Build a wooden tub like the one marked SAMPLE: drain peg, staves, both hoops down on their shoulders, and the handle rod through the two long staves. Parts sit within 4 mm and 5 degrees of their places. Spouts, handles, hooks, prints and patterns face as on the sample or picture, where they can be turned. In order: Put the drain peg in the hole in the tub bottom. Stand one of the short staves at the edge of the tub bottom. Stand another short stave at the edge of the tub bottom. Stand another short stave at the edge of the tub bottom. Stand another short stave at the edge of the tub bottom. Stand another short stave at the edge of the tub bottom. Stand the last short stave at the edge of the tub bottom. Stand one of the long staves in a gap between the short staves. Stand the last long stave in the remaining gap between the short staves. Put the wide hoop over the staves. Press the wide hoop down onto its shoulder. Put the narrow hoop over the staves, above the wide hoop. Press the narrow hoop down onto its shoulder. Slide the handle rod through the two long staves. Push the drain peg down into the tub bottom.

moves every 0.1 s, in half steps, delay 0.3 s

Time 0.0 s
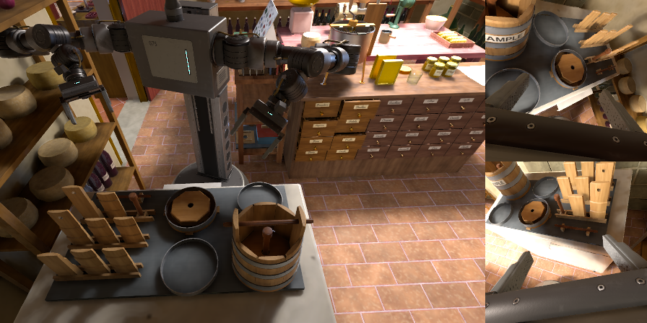C545 R375627439539565435412507453110e291588504 L504631403439566456422462550110e589597477

hold
B500500502
B500500509
B500500518
B500500527
L503500500 B500500534
R503500500 B500500542
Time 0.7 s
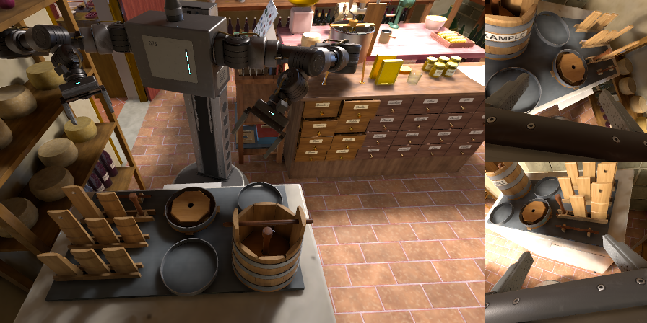C545 R378627437541565436413507451110e292588500 L507631405441566454421462548110e591597481

L501500501 B500500549
B500500557
L503500503 B500500562
B500500567
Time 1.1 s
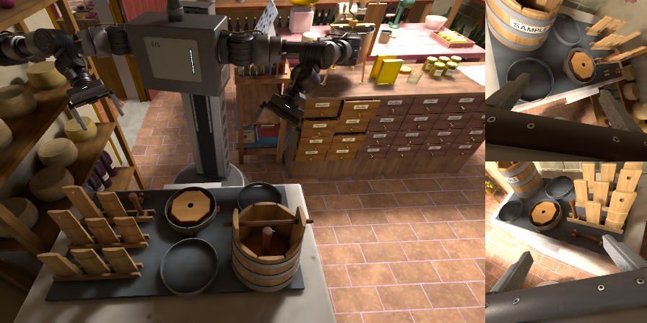C545 R389627431547565441419507442110e296588487 L521631413446566448416462540110e595597494

R503498500 B500500571
B500500575
R500500500 B500500579
B500500581
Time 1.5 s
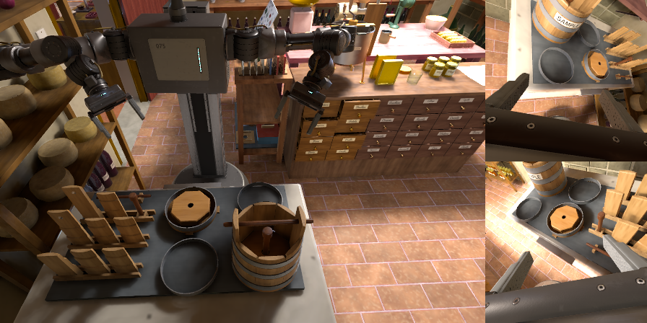C545 R412627423558565451431507428110e309588461 L545631431457566439410462523110e601597524

B500500581
B500500581
B500500581
R500500500 B500500579
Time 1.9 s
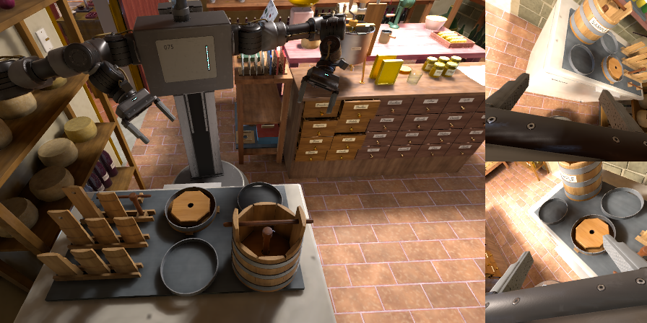C545 R441627419568565466451507413110e331588431 L568631458473566430407462500110e601597562

B500500577
B500500573
B500500568
B500500562
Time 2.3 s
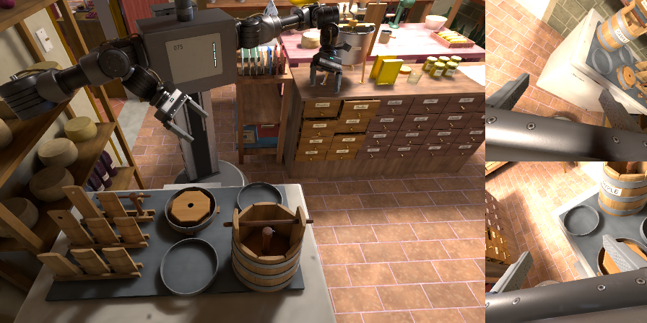C545 R470627422574565484473507404110e361588408 L584631491490566425410462478110e591597600

B500500557
B500500549
R497500500 B500500542
L499500499 B500500535
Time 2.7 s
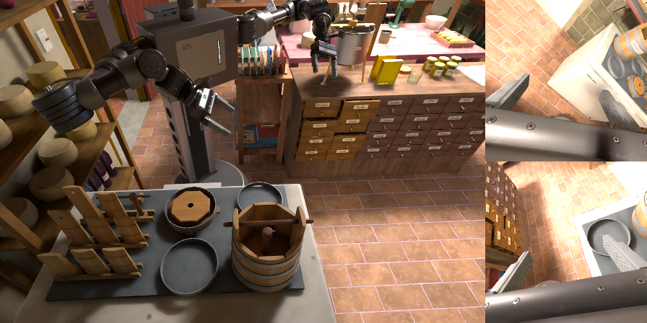C545 R494627430576565499493507400110e391588393 L591631521506566425416462460110e575597629

B500500527
L500500497 B500500518
R497500497 L500500497 B500500509
B503500503
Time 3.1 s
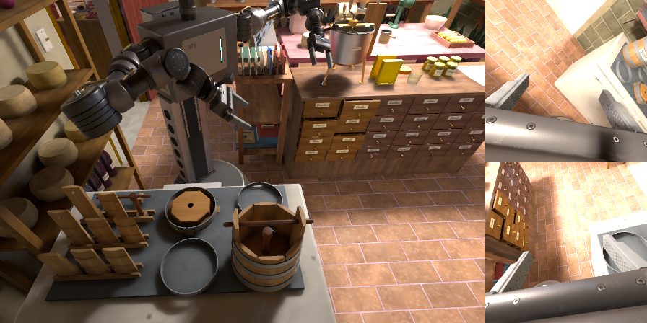C545 R508627438576565509506507400110e414588387 L592631540515566426422462450110e560597648

B512500500
L501500496 B525500500
B537500500
L507504493 B548500500
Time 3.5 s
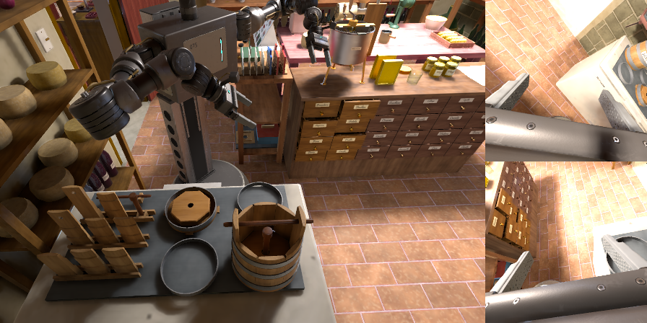C545 R509627438575565510508506401110e416588387 L593631542517566427423462449110e559597650

B556500500
R501500499 B561500500
B562500500
B562500500
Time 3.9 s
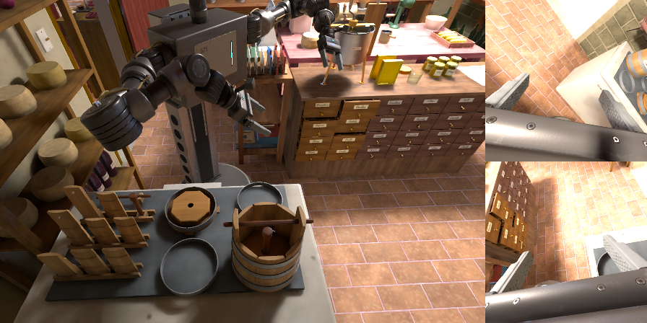C545 R522627426575565510508507401110e427588376 L606631530517566427423462448110e570597640

B557500500
B551500500
B542500500
B531500501
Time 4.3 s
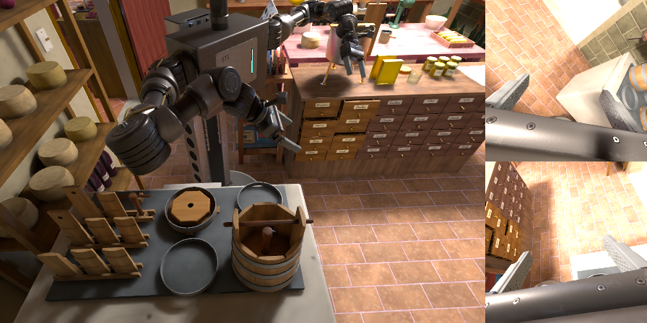C545 R545627405575565510508507401110e451588354 L628631509517566427423462448110e594597617

B517500501
B506500498
B500500490
B499500478
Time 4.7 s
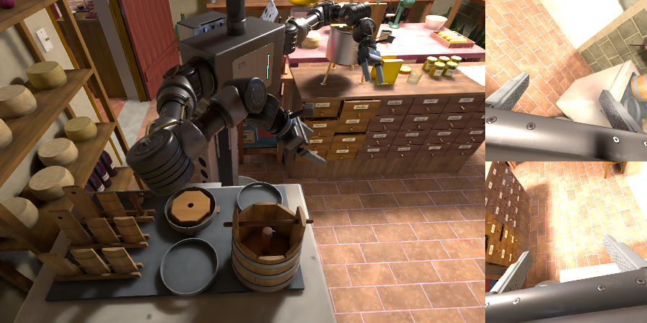C545 R556627395575565511508507401110e462588344 L639632499517566427423462448110e604597607

R497500497 L499500496 B500500466
B500500454
B500500444
L499498499 B500500436
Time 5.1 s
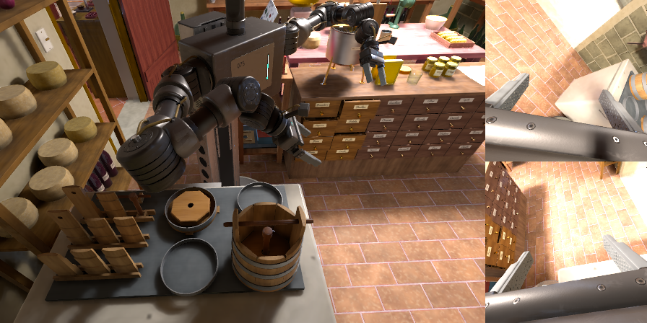C545 R549627392576565506502506400110e453588346 L638631491513566426420462453110e610597600

R496498501 B500500430
B500500426
L500500497 B500500424
B500500425
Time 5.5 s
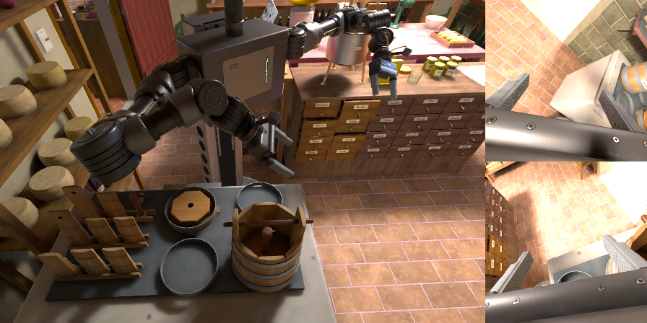C545 R531627383576565494486507401110e432588352 L635631467500566425414462466110e623597583

B500500427
B500500433
B500500439
B500500447
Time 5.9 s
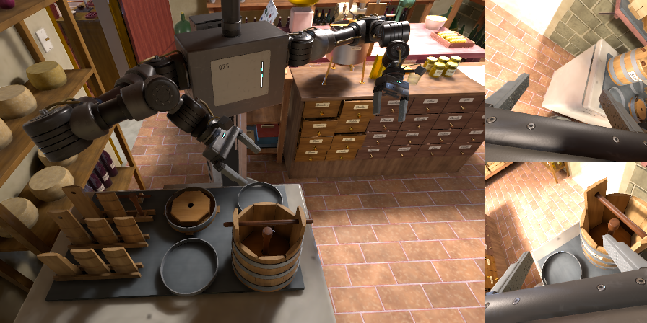C545 R503627377572565477464507407110e401588368 L624631433483566427408462487110e639597549

L501500501 B500500458
L503500503 B500500469
B500500482
R503500500 L501500504
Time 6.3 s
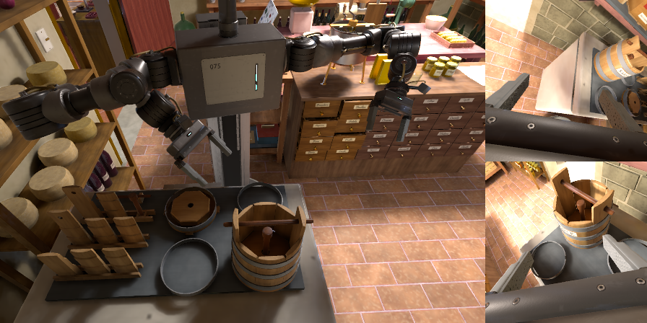C545 R482627376567565464448507415110e378588387 L610631411471566431408462503110e646597520

hold
R503500500 L501500501
hold
hold
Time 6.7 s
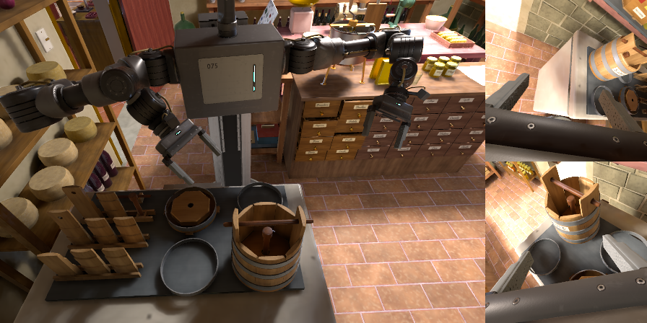C545 R476627376565565461444507417110e371589394 L606631406467566432408462507110e647597511

hold
R500496500 L500496500
R500488500e500490500 L500490500e500490500
R500478500e500478500 L500478500e500478500
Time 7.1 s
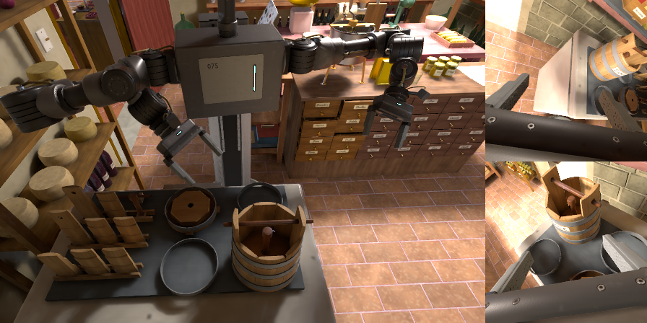C545 R477627376565565461444507417110e372588394 L607631406467566432408462507110e647597511

R500468500e500468500 L499468501e500466500
R499460501e500460500 L499458501e500460500
R499452501e500452500 L500450500e500456500
R500444500e500446500 L500442500e500452497
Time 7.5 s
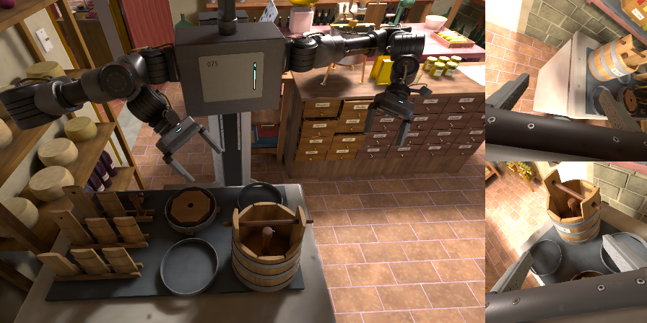C545 R477624376565565461444507417110e372586394 L607628406467566432408462507110e647595511

R500444500e500446500 L500444500e500450497
R500446500e500448500 L500448500e501450499
R500452500e500452500 L500454500e500452500
R500454500e500454500 L500454500e500452500
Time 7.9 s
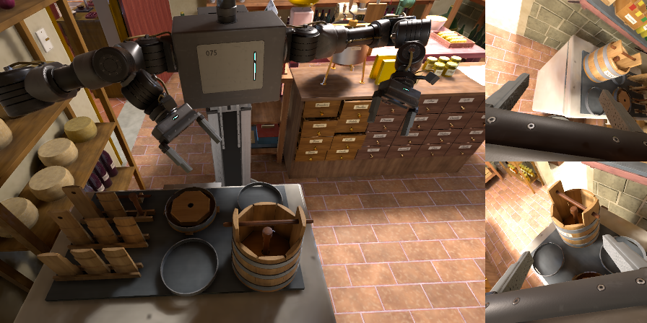C545 R477612376565565461444507417110e372574394 L607616406467566432408462507110e648584511

R500454500e500454500 L500454500e500454500
R500456500e500456500 L500456500e500454500
R500456500e500456500 L500456500e500454500
R500454500e500454500 L500454500e500454500
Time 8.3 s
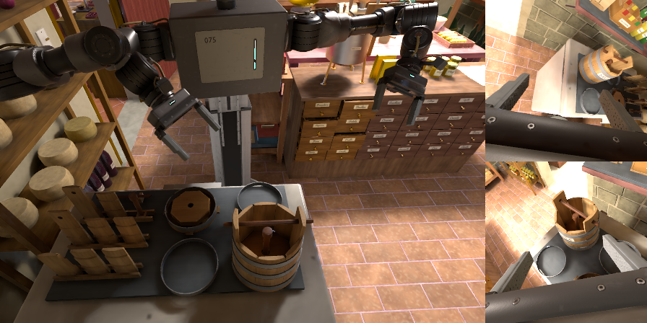C545 R477604376565565461444507417110e372567394 L607608406467566432408462507110e648576511

R500456500e500456500 L500456500e500456500
R500454500e500456500 L500454500e500456500
R500458500e500460500 L499458501e500460500
R500460500e500460500 L499460501e500462500
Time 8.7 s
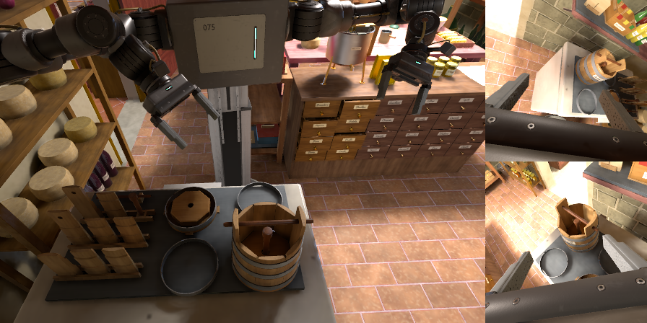C545 R477593376565565461444507417110e372555394 L607597406467566432408462507110e648565511

R499460501e500460500 L500460500e500460500
R499458501e500458500 L500458500e500456500
R500456500e500456500 L500456500e500454500
R500456500e500456500 L500456500e500456500
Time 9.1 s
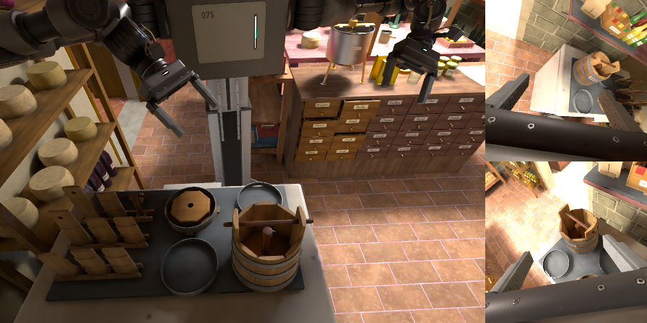C545 R477586376565565461444507417110e372549394 L607590406467566432408462507110e648559511

R500458500e500458500 L500458500e500458500
R500460500e500458500 L500460500e500458500
R500460500e500460500 L500460500e500456500
R500462500e500462500 L500462500e501456501
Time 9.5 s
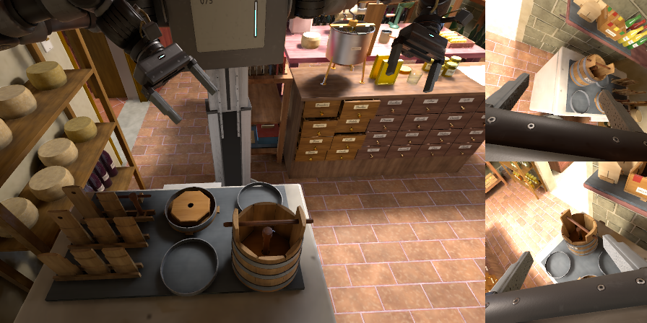C545 R477577376565565461444507417110e372540394 L607581406467566432408462507110e647550511

R500470500e499468499 L499470501e500460503
R500480500 L499480501e499470504
Le499486501
hold
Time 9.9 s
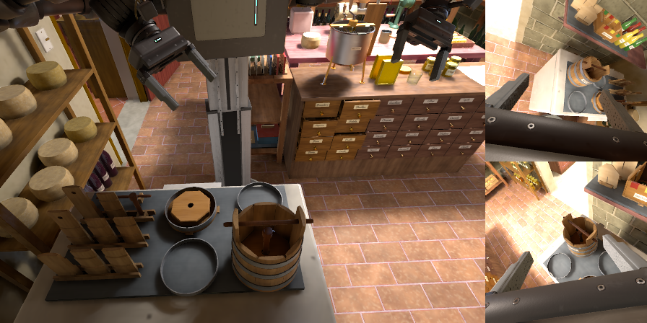C545 R477569376565565461444507417110e372530394 L607573406468566432408462507110e647539511

hold
hold
hold
R499500501
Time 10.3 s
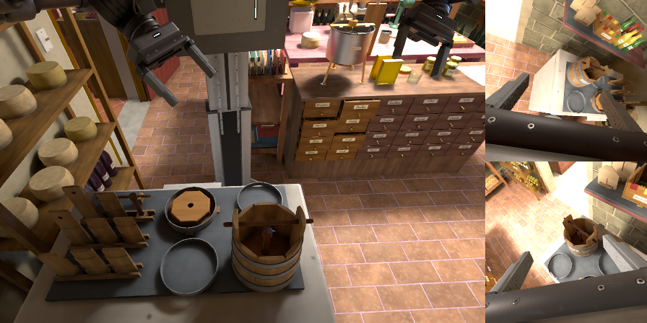C545 R477568376565565461444507417110e372529394 L607572406467566432408462507110e647537511

R493506499501500501500
R483522492500498506500
R466546484502496513500e478518514
R446572478503494517500e462520527
R425594474505492521500e452526537 L499498499
R405614477507488524500e443534547
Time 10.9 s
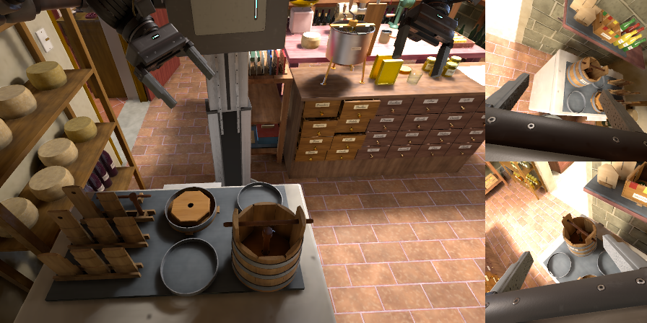C545 R476569376565566462444506417110e371531394 L607572406467566432408462507110e647537511

R389628485509486525500e440540553
R377638498509484525500e440538562
R369642512507482524500e444534566
R367636525507482521500e449530567
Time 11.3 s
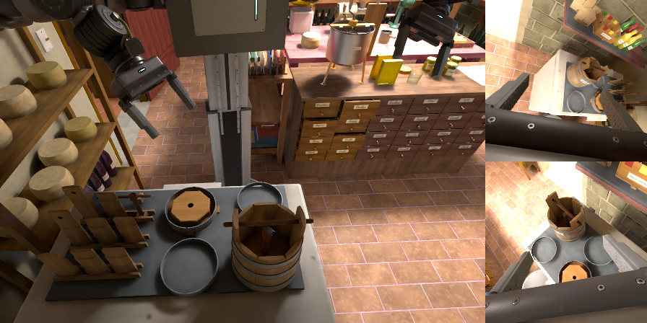C545 R462588371556576468449501414110e362536401 L607572406467566432408462507110e647538511

R375622534507484518500e453526566
R387602541507484515500e463516556
R410578538506488511500e471510547
R438552529503492508500
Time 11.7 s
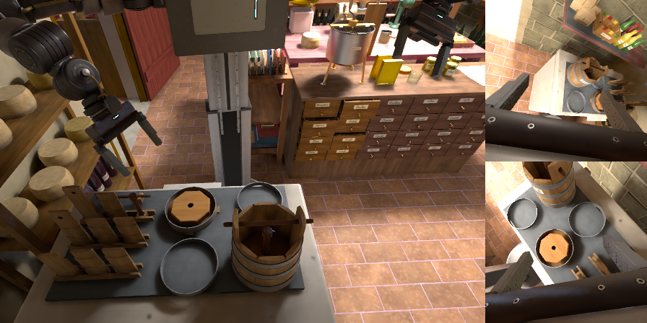C545 R436615372546586479460499409110e350543414 L607572406467566432408462507110e647537511

R466528517501496504500
R487510507
hold
hold
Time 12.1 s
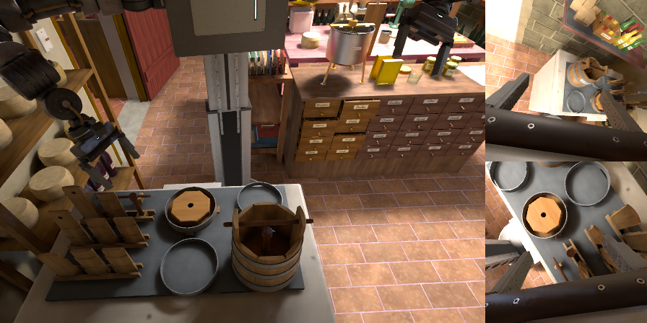C545 R417632380541590486468500405110e344546424 L607572406467566432408462507110e647537511

hold
hold
hold
R501498499
hold
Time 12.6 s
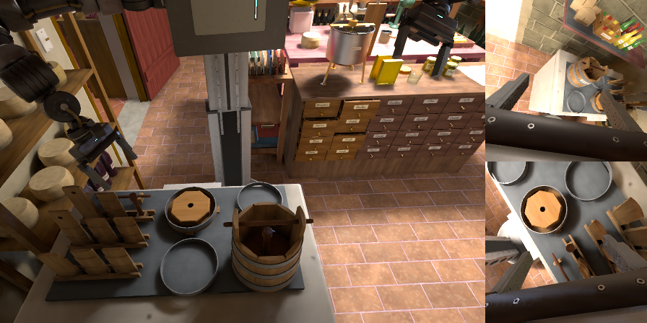C545 R416634381540591486468500405110e343546425 L607572406467566432408462507110e647537511

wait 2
L499500499
L491504494500504500500
L481512485499510499500
L464524471496518496500
L446534458496526493500
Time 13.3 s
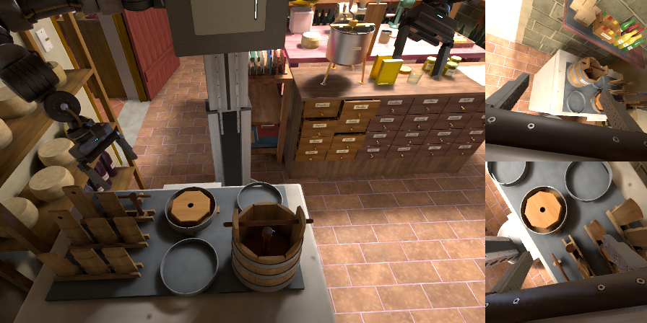C545 R416634380540591486468500405110e343546425 L607572406467566432408462508110e647537511

L426546450496534493500
L410556446493540493500
L395568448490544493500
Re500502500 L379578452489548492500e494520377
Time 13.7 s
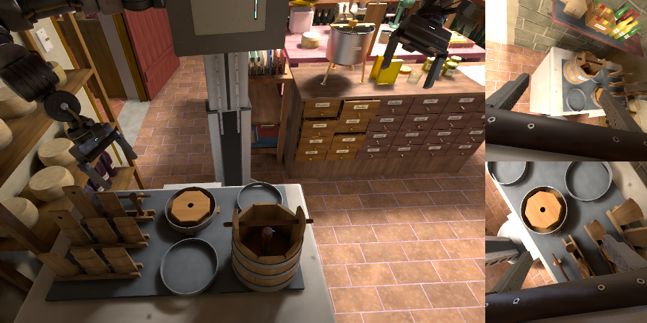C545 R416634380540591486468500405110e343546425 L598577399460566436409466522110e649538503

L367586462487550490500e485522369
L364590474486550489500e474524366
L358596488484550490500e466536372
L360594501486548492500e457538378
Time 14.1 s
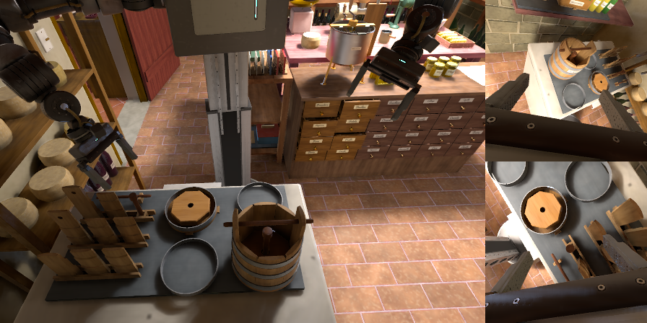C545 R416633380540590486468500405110e343546425 L576592389445565447419473551110e649542481

L366592515484546493500e447540385
L379588524484542493500e442534393
L392580531484538493500e442532407
L407568532484534493500e444532423
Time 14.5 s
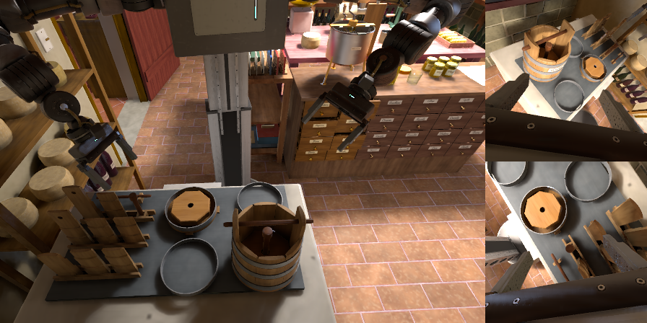C545 R416634380540590486468500405110e343547425 L548611387433564462440484578110e643548454

L423558534489530495500e451528438
L442546531490522496500e458524454
L461530523491516497500e471516469
L479516513
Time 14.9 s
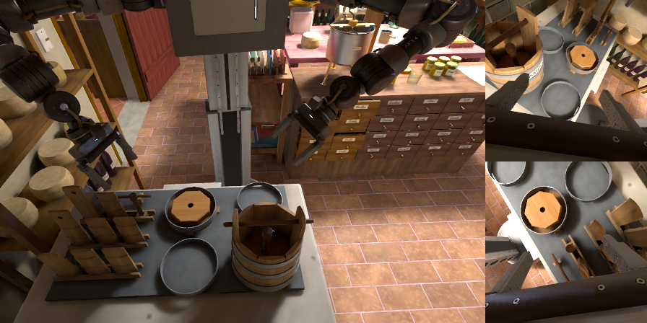C545 R416634380540590486468500405110e343547425 L527626393428564473462496592110e631555435

L492506506
hold
hold
R500504500500500500460
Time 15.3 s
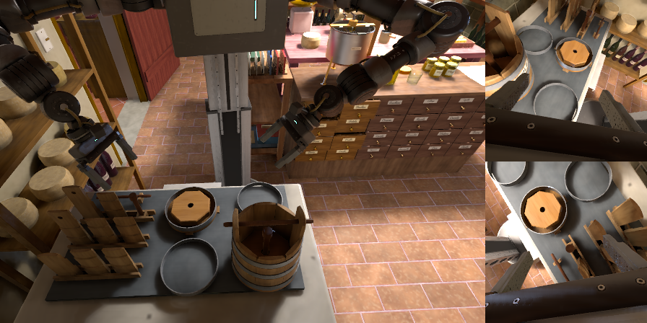C545 R416634380540590486468500405110e343547425 L519632396427564477471500596110e625559428

R500522500499500496460e500502500
R501546501497500489460 L500500500500502500500
R501574501494500483460
R501588501493500482460
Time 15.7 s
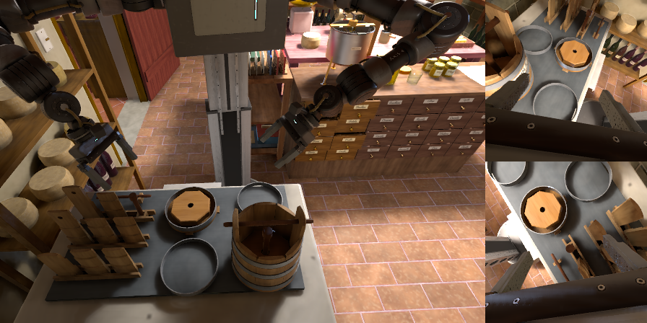C545 R416634380541590486468500405109e343547425 L519632397427564477471500596110e625559428

R500580500494500483467
R500558500494500486500
R500530500
hold
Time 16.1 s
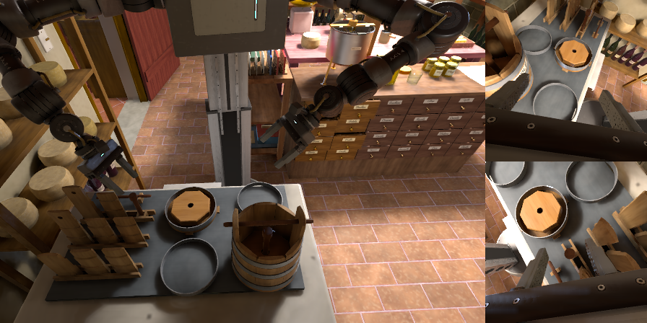C545 R416649380550585484469500405051e344552426 L519632397426564478472500596110e625559428

hold
hold
hold
hold
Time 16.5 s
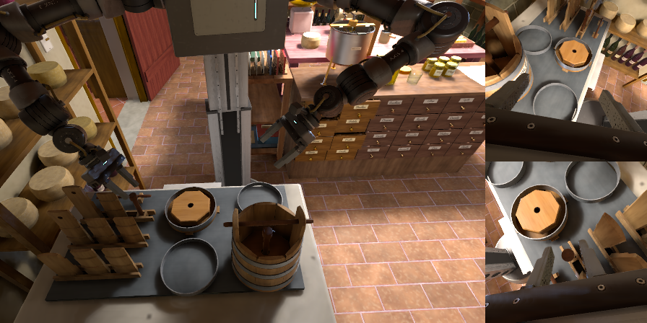C545 R416655380554582482469500405040e344557426 L519632397426564478472500596110e625559428

hold
R500502500
hold
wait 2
R500512500
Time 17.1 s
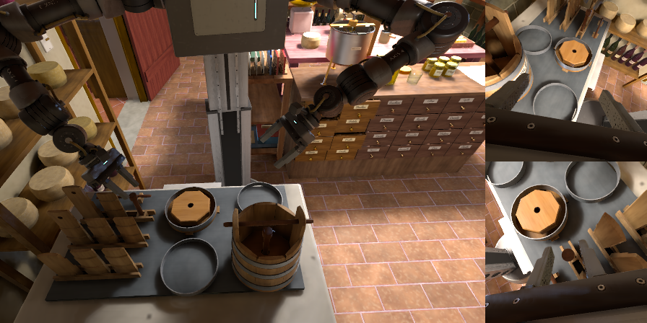C545 R416655380554582482468500405040e344557426 L519632397426564478472500596110e625559428

R501524501
R500534503
R500536500
R500536500
